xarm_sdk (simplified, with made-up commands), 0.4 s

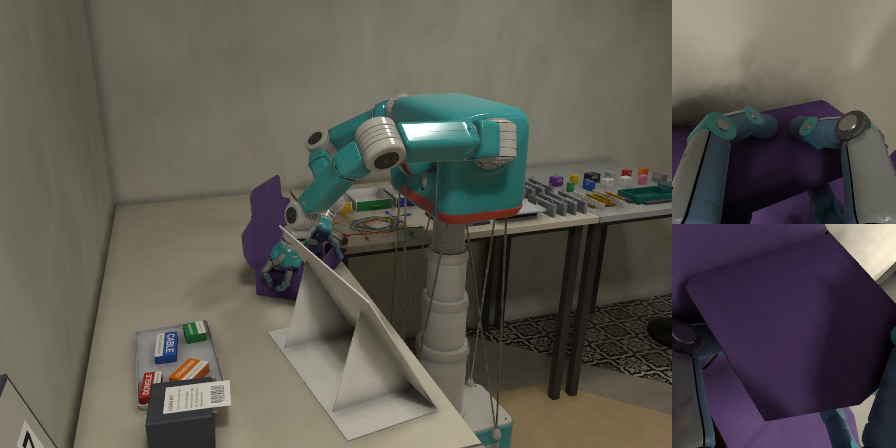R 424 -53 861, 53 65 -55, 34 43 84, 63, tips 0 -37 120, 94 0 110, 0 40 123, -91 0 113. L 559 106 862, 31 -22 -93, 94 19 27, 12, tips 0 15 120, 16 0 121, 0 -10 117, -9 0 118. Base. Camera 837 1508 1538, -28 -90 -34, -95 31 -1
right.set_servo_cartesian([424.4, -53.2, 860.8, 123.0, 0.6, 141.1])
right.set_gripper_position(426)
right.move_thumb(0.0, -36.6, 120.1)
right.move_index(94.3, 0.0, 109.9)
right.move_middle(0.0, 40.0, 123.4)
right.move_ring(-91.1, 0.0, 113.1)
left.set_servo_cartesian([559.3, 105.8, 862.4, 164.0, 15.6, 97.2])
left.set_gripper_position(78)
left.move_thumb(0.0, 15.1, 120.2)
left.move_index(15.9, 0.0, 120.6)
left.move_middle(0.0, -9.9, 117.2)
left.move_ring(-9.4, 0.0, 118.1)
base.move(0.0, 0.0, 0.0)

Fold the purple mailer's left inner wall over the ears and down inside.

right.set_servo_cartesian([423.6, -52.4, 852.1, 123.1, 0.2, 141.6])
right.set_gripper_position(564)
right.move_thumb(0.0, -57.4, 121.5)
right.move_index(93.1, 0.0, 110.9)
right.move_middle(0.0, 39.7, 123.4)
right.move_ring(-88.2, 0.0, 115.5)
left.set_servo_cartesian([569.5, 93.9, 863.0, 164.1, 16.0, 93.8])
left.set_gripper_position(0)
left.move_thumb(0.0, 1.0, 111.3)
left.move_index(-8.1, 3.0, 105.6)
left.move_middle(1.0, 5.6, 106.3)
left.move_ring(5.7, 1.0, 109.1)
base.move(0.2, 0.0, 0.0)
